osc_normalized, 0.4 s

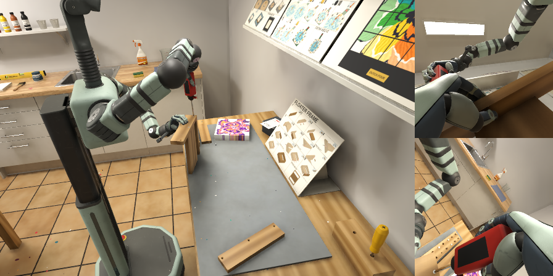R 437 57 403, 0 11 -99, 2 99 11, 27, tips -14 17 98, 19 51 103, 5 62 105, -12 61 102. L 381 -15 231, 43 -90 0, 0 0 -100, 12, tips 10 -27 104, 14 -51 105, 2 -52 105, -11 -52 102. Base. Camera 154 -1069 816, 26 81 -53, 94 -35 -7

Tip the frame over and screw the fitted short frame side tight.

[-0.003, -0.006, 0.101, 0.006, 0.001, -0.004, 0.68, -0.010, 0.000, 0.009, 0.000, -0.007, -0.005, 0.000, 0.000, 0.000, 0.000, 0.000, 0.000, -0.003, -0.004, 0.000, 0.000, 0.000, 0.000, 1.00, 0.000, 0.000, 0.000, 0.000, 0.000, 0.000, 0.000, 0.000, 0.000, 0.000, 0.000, 0.000, 0.000, 0.000, 0.000]
